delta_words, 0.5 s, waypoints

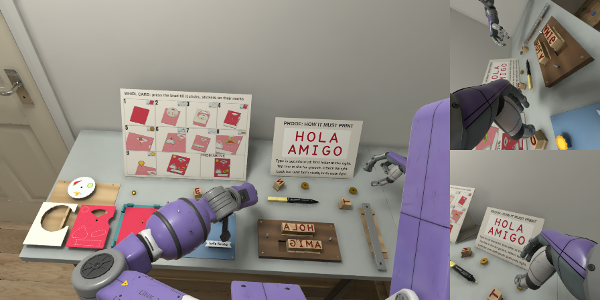R 496 762 600, -48 87 8, -10 -14 99, 36, tips 15 21 125, 24 72 125, 6 72 125, -10 41 66. L 75 816 528, -20 85 49, -92 0 -38, 37, tips 15 -21 124, 23 -73 125, 6 -73 125, -10 -40 66. Base. Camera 894, 3 74 67, 100 -5 0

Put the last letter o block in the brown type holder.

R right 0 open 1t500499500m500500500r500500500 L left 36 down 13 away 21 tipaway 1 ccw 18 tipleft 1 open 1t499499500i500499500r500500499 B500500500
